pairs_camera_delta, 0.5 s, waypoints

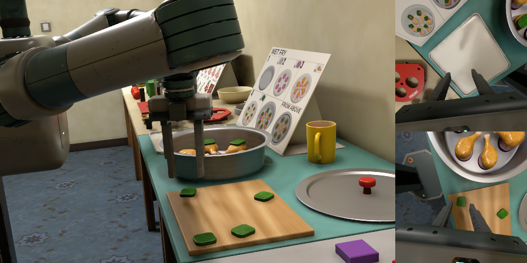R -25 86 1019, 7 97 24, 98 -3 -18, 52. L -26 -92 1549, 7 97 24, -32 25 -91, 64. Base. Camera 391, -7 -97 -24

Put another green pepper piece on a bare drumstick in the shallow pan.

R: position x=+3 y=+40 z=+8 rotation rx=+0.0 ry=+1.6 rz=+0.4 | L: position x=+0 y=+0 z=+0 rotation rx=+0.1 ry=+0.0 rz=-0.1 | base forward=+0 left=+0 turn_left=+0.0
